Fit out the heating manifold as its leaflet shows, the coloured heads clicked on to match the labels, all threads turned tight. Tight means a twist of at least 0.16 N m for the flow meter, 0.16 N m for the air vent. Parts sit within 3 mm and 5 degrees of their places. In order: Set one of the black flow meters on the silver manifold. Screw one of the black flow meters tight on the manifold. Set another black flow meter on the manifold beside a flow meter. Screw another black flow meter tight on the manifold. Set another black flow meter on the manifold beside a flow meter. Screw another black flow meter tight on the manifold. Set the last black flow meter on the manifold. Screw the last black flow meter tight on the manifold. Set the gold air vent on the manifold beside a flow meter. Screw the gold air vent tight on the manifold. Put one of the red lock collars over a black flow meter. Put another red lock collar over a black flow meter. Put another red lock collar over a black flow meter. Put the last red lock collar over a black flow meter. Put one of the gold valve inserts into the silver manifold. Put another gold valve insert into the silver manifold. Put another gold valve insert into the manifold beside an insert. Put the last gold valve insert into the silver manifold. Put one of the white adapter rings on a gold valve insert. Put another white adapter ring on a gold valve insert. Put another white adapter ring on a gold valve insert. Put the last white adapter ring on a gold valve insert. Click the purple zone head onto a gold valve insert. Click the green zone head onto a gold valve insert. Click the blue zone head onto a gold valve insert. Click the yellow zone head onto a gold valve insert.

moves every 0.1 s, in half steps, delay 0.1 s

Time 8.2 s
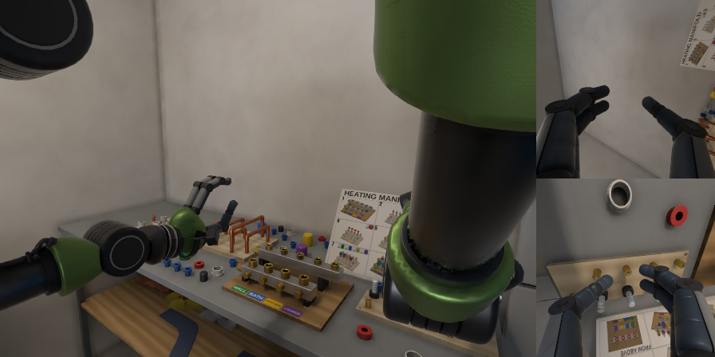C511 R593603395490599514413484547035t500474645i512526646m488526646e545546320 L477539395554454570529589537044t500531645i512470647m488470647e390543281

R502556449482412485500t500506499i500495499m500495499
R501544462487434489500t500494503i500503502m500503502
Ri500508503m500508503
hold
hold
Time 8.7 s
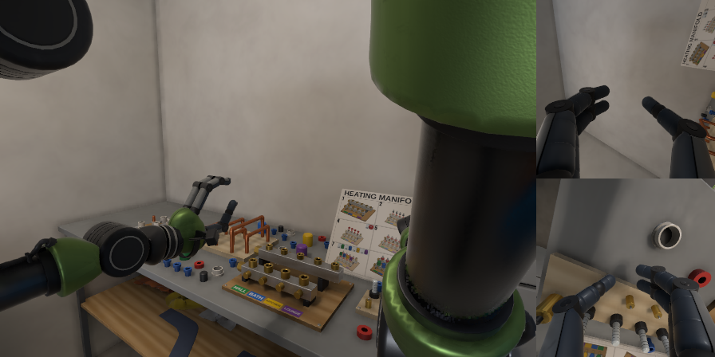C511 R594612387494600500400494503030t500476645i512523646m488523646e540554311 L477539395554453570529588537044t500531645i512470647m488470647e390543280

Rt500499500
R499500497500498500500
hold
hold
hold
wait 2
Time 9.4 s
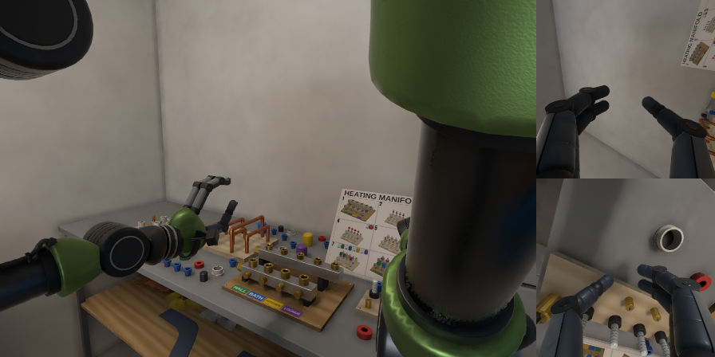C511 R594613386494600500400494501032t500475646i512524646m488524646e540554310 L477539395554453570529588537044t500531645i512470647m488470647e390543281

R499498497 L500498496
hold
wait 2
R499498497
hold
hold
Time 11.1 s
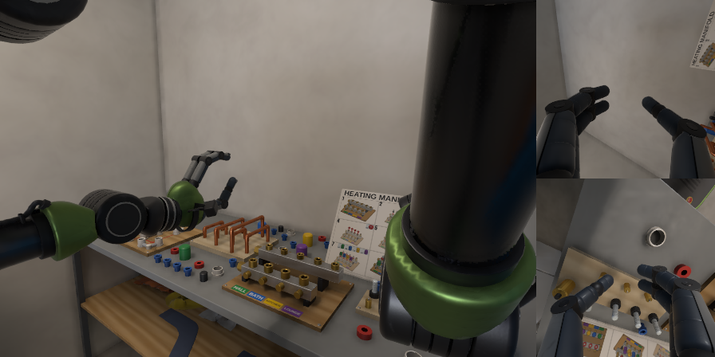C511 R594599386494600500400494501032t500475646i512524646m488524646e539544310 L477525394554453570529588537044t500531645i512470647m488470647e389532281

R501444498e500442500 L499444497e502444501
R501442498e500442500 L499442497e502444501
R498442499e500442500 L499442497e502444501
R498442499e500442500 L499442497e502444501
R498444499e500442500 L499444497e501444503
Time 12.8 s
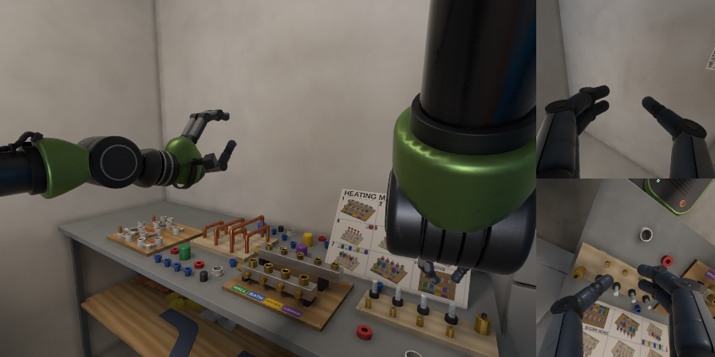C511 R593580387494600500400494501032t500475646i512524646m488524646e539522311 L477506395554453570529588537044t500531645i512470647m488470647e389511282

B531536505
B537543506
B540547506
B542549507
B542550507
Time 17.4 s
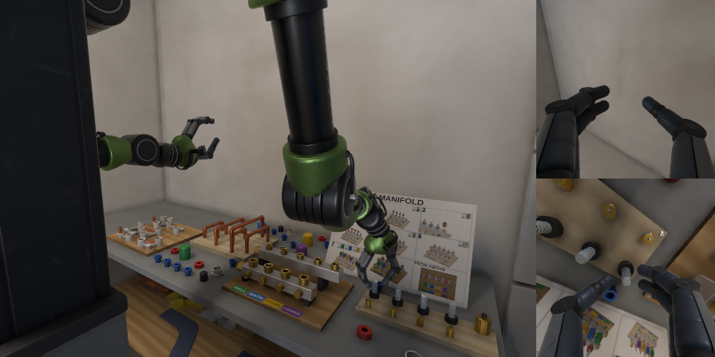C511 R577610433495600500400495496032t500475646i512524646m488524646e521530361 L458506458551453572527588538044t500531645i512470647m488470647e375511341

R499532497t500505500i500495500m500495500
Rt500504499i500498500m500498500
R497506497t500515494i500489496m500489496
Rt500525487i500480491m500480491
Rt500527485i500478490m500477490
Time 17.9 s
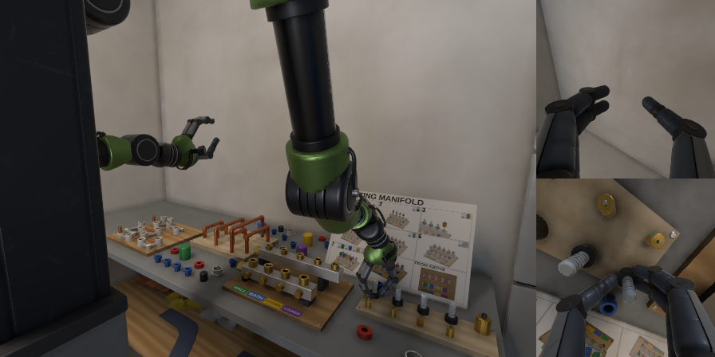C511 R577618433495600500400495496020t500482645i512519646m488519647e522529363 L458506458551453572527588538044t500531645i512470647m488470647e375511341

Rt500527486
R499498497t500528485i500477490m500476489
R496480499m500475489
R496456500
R483422506500490500500
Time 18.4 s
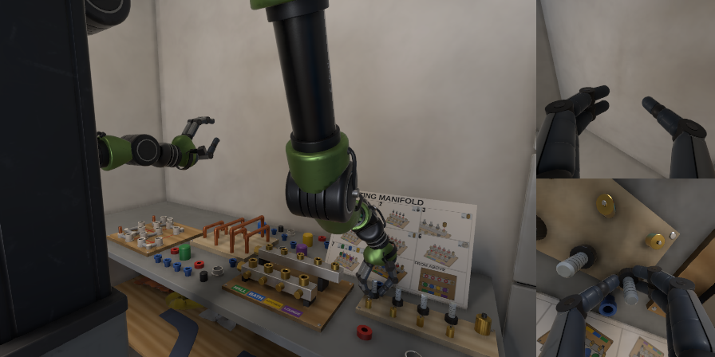C511 R577618433495600500400495496017t500484644i512517645m488518646e522529363 L458506459551453572527588538044t500531645i512470647m488470647e375511341

R466398517500480500500
R443392528499468502500
R423396540499458502500
R412412548499452502500
R406426552499448502500
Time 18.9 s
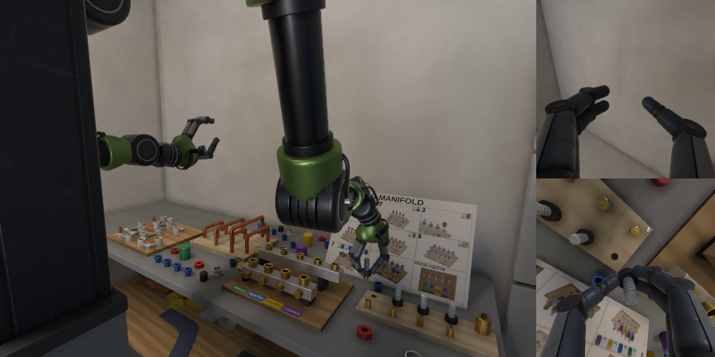C511 R572603436495600499401495486017t500484644i512517645m488518646e517532358 L458506458551453572527588538044t500531645i512470647m488470647e375511341

R404440552499446502500
R404450552499446502500
R405458550500446500500
R405464550500448500500
R405468550499448502500
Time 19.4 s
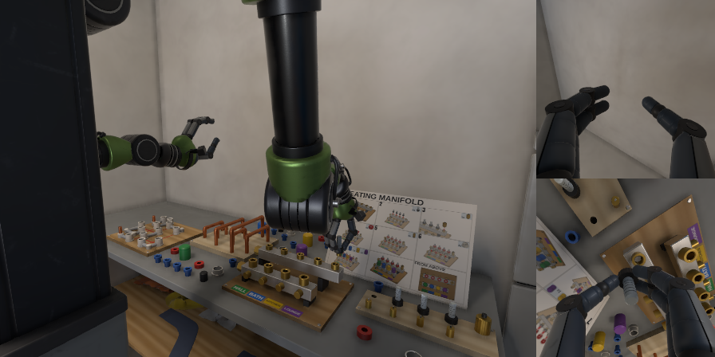C511 R552589447495600496414494450017t500484644i512517645m488518646e512532358 L458506459551453572527588538044t500531645i512470647m488470647e375511341

R404472552499448502500
R404476552499448502500
R403480554501446503500
R401484553501446503500
R399488554501448503500
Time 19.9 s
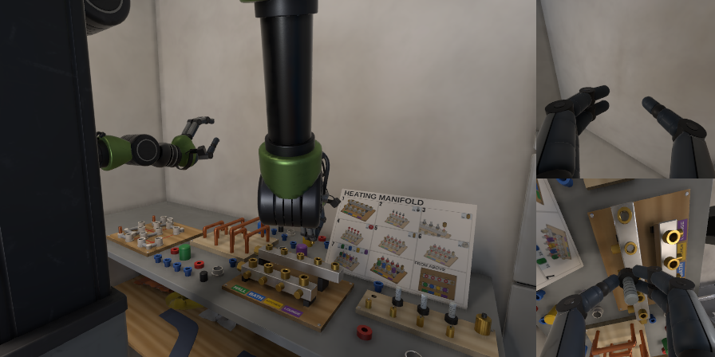C511 R534584457497600494436493423017t500484644i512517645m488518646e509531362 L458506459551453572527588538044t500531645i512470647m488470647e375511341

R394494556499448502500
R390500560499448502500
R389514559499448502500
R391526558502452501500
R413540544502462501500
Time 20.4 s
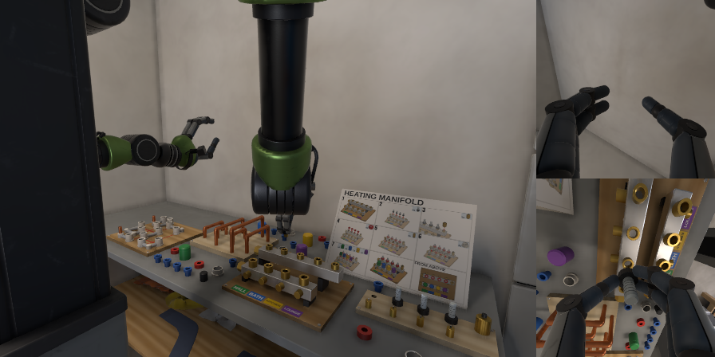C511 R513583469498600492467492406017t500484644i512517645m488518646e505528370 L458506459551453572527588538044t500531645i512470647m488470647e375511341

R440544529502472501500
R469534514
R486518503501492503500t500527486
R496506499
hold
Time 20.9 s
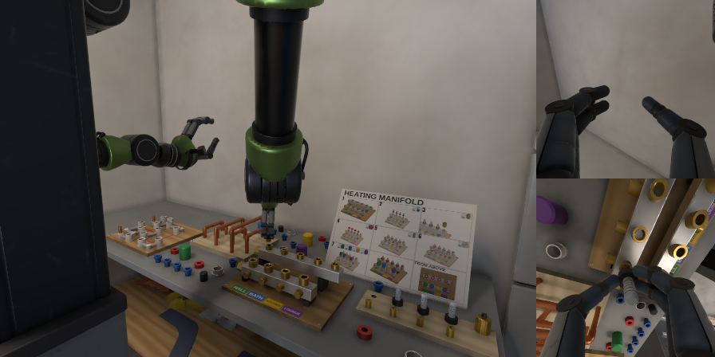C511 R502590475499600492485492401017t500484644i512517645m488518646e502525376 L458506459551453572527588538044t500531645i512470647m488470647e375511341

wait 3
R501498498
hold
R503498499
hold
hold
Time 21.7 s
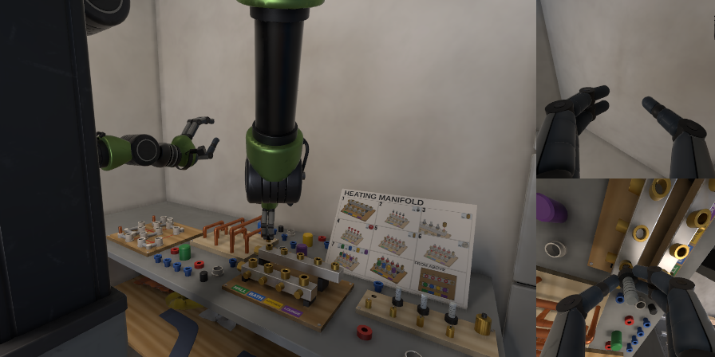C511 R501591475499600493486493401017t500484644i512517645m488518646e502525376 L458506459551453572527588538044t500531645i512470647m488470647e375511341

Rm500474488
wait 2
R500506496501498498500
R500514494
R500522494
R500524494
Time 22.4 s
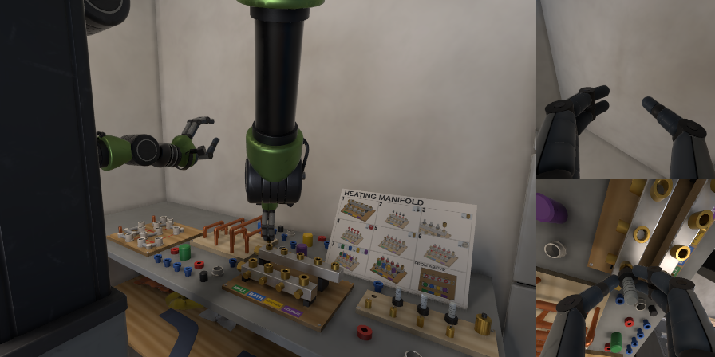C511 R502592475499600493486493401017t500484644i512517645m488518646e502525376 L458506459551453572527588538044t500531645i512470647m488470647e375511341

R500522496
R499518497
hold
R499506497
Rt500526487i500476489
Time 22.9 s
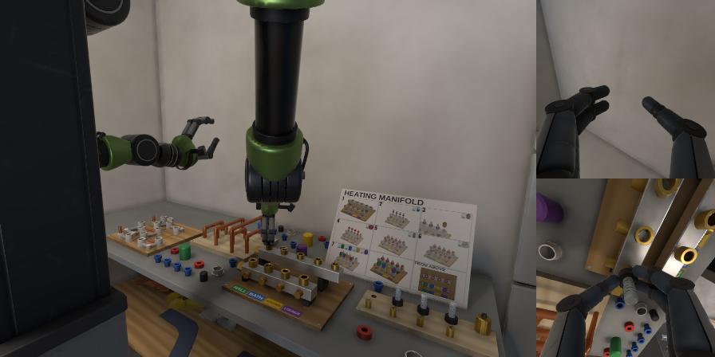C511 R502596475500600493486493401017t500484644i512517645m488518646e502525376 L458506459551453572527588538044t500531645i512470647m488470647e375511341

hold
hold
R501504496500542500500
R502502494500584500500
R505502493500622500500
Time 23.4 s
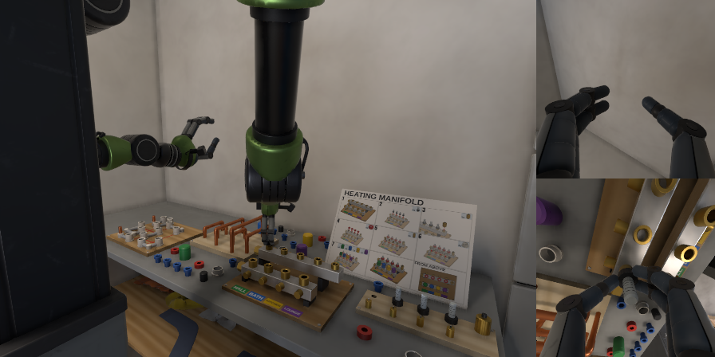C511 R502596475499600493478493403017t500484644i512517645m488518646e502525376 L458506458551453572527588538044t500531645i512470647m488470647e375511341

R505502493500638500500
R505502493501646498500
R503502493499650497500
R503502491499650497500
R503500491499648497500t500522490i500481492m500479491
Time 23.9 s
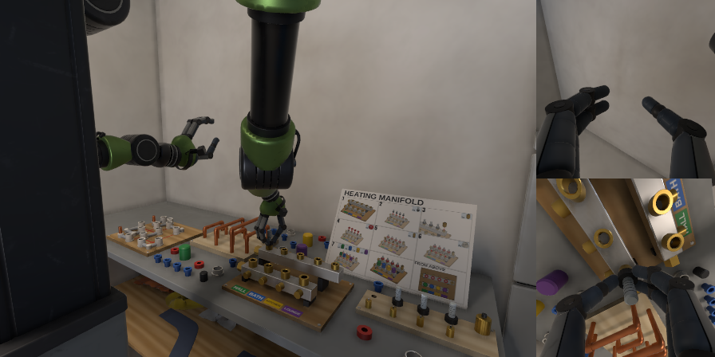C511 R502596474492600496410492458017t500483644i512517645m488518646e498521383 L458506459551453572527588538044t500531645i512470647m488470647e375511341

R503500493500618496500t500508497i500492497m500492497
R503500493499576497500t500499500i500501500m500501500
R501500496499504502500t500498500i500502500m500502500
R501502498498436510500t500497500i500503500m500503500
R500502500496384516500
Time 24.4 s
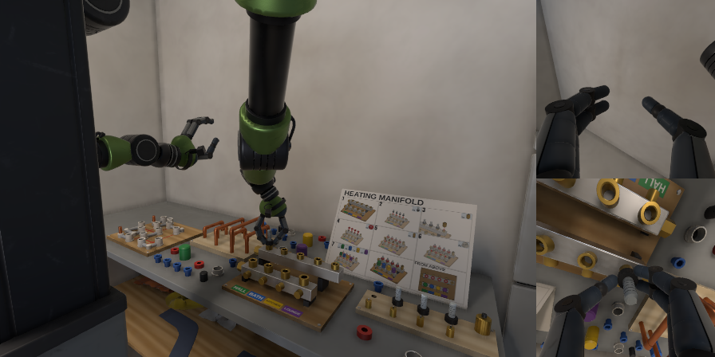C511 R502596474492600501401492510022t500481644i512519646m488520646e497513393 L457506459551453572527588538044t500531645i512470647m488470647e375511341

R502500501495358519500i500501500m500501500
R501498503492350521500
R500498504489346519500t500497501i500499501m500498501
R499498508486346516500i500497501m500497501
R497498507485352512500t500498501m500496501
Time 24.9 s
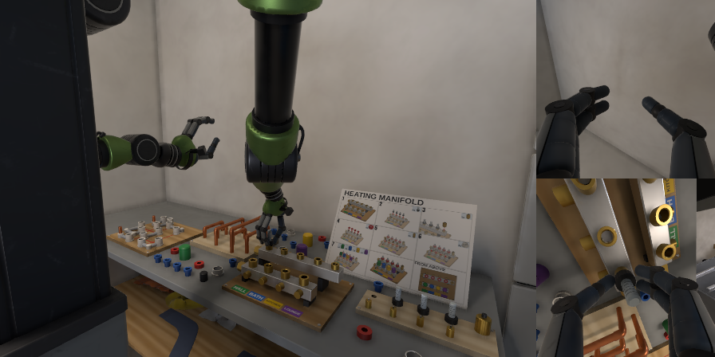C511 R502596474485597482434477429027t500477645i512521646m488521646e501518387 L458506458551453572527588538044t500531645i512470647m488470647e375511341

R500498506488394508500t500506499i500497499m500496499
R501498503494450504500t500519493i500488495m500487495
R505498498499524502500t500530487i500479491m500479491
R507498494500584500500t500530485i500475489m500477489
R509496493500624500500t500528486
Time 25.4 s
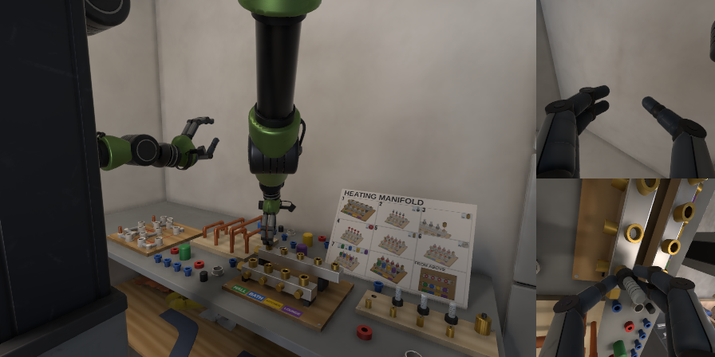C511 R502596475491595470472469409019t500481644i512518646m488517646e502514392 L458506459551453572527588538044t500531645i512470647m488470647e375511341

R510496491500644500500t500527487i500477490m500478490
R509496488500652500500t500526487m500479491
R507496488500656500500t500526488i500478491m500480491
R505496487498656499500t500525488i500479491
R503498486498656499500
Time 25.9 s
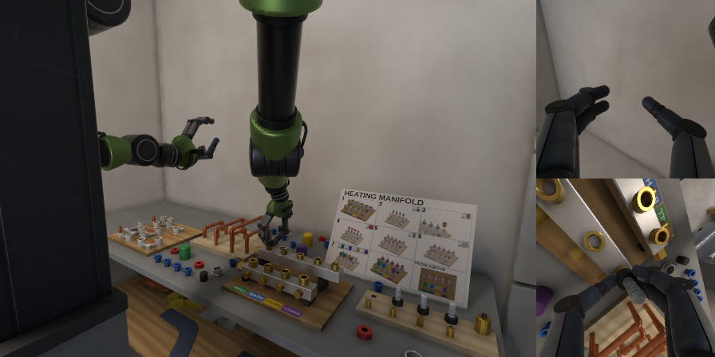C511 R502596474471595487414469460018t500481644i512517646m488516646e503516390 L458506459551453572527588538044t500531645i512470647m488470647e375510341

R501498485496656499500t500524489m500481492
R499496485498656499500
R499496487498656499500
R497496486498656499500
R494496487497656501500
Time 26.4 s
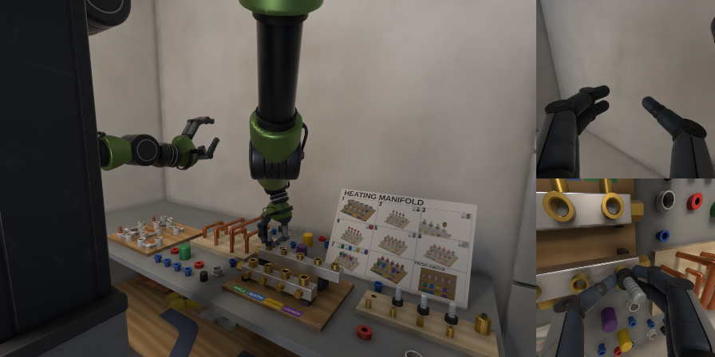C511 R502597474476595521428469562019t500481644i512517646m488516646e503517389 L458506459551453572527588538044t500531645i512470647m488470647e375510341

R493498489497654501500t500523490i500480492
R493496491497654501500m500482492
R492496493499654502500
R491496495499654502500t500522490
R491498497499654502500t500522491
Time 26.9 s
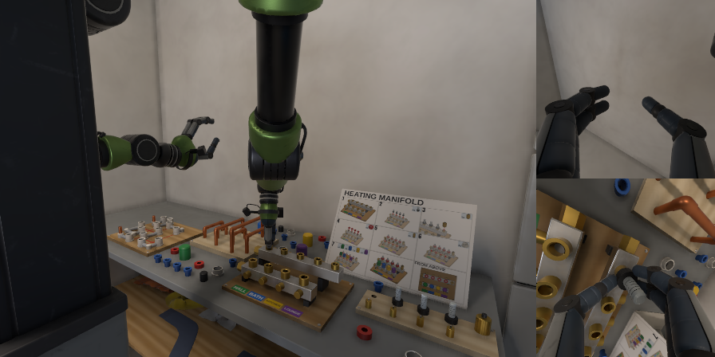C511 R501597473506595531516469594019t500481644i512517646m488517646e502517388 L458506459551453572527588538044t500531645i512470647m488470647e375510341

R492498499499654502500
R493496502499654502500
R495496502501654503500
R497496503502656501500t500521491i500481492m500483493
R498498506502656501500
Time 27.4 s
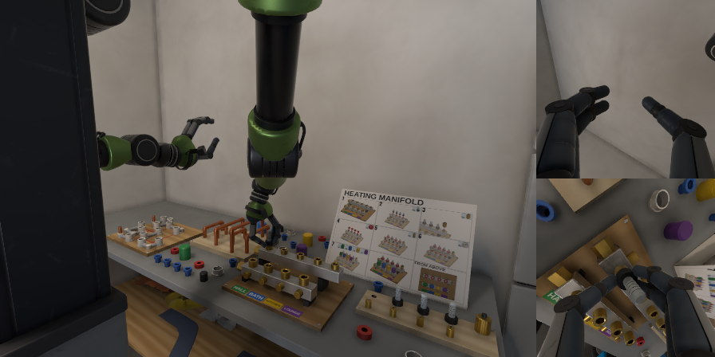C511 R501597474529595511588469535019t500481644i512517646m488516646e502516390 L458506459551453572527588538044t500531645i512470647m488470647e375510341

R500498504502656501500
R502498505502654501500
R502498505502650501500t500516494i500485494m500487495
R503498503502620501500t500506498i500494498m500495498
R502498501502582501500t500499500i500501500m500501500
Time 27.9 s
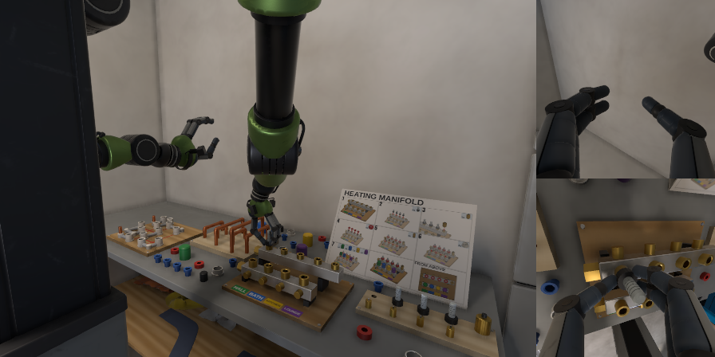C511 R501597474525595481576469443019t500481644i512518646m488517646e502515391 L458506459551453572527588538044t500531645i512470647m488470647e375511341

R502498501502544501500t500498500i500502500m500502500
R501498498t500497500i500503500m500503500
R501498498t500496500i500504500m500504500
Rt500494501i500506500m500507500
Rt500496501
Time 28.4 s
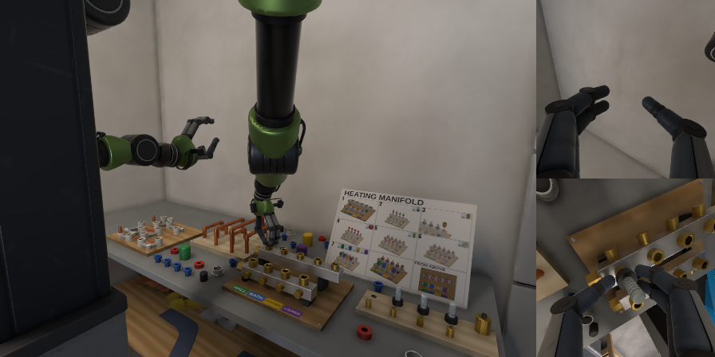C511 R501597475518595476558470424026t500477644i512521646m488520646e502514391 L458506459551453572527588538044t500531645i512470647m488470647e375511341

Rm500504500
hold
hold
hold
R500498496
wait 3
R500498494501454498500
R498498493501406498500
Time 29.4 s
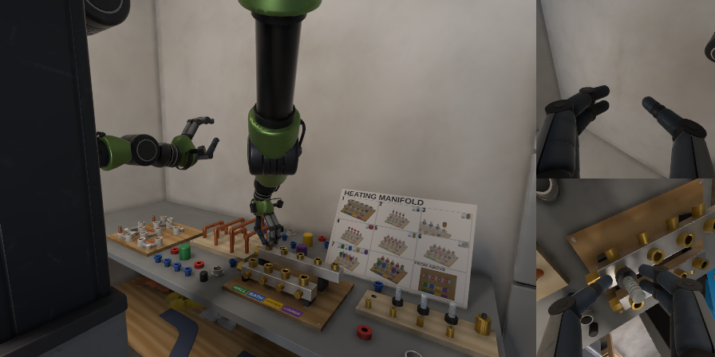C511 R501597474519595476558469424036t500473645i512526647m488526646e502515391 L458506459551453572527588538044t500531645i512470647m488470647e375511341

R497498490500368500500
R495498490500350500500
R497498490499344502500
R498498489499342502500
R499498491499342502500
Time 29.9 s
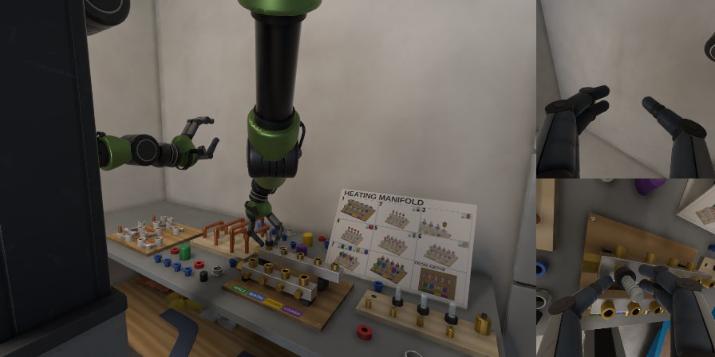C511 R501597473532595496594468486036t500473645i512526647m488526646e502516389 L458506459551453572527588538044t500531645i512470647m488470647e375511341

R502498490499342502500
R503500491499342502500
R506500489497342501500
R505498491498342499500
R507498492498342499500
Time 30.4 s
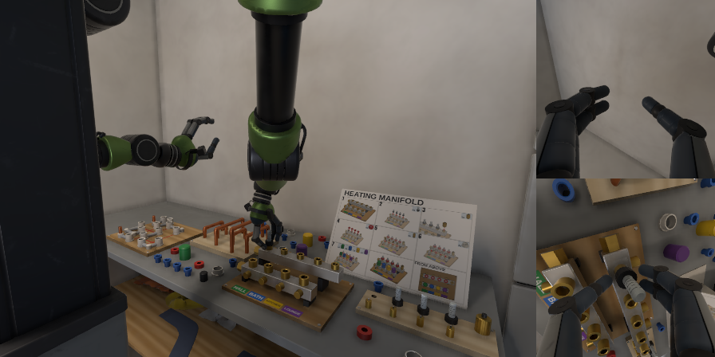C511 R501597473521595523566468568036t500473645i512526647m488526646e502517388 L458506459551453572527588538044t500531645i512470647m488470647e375511341

R507498494498342499500
R508498496498342499500
R507498498498342499500
R507498498498342499500
R506498500498342499500
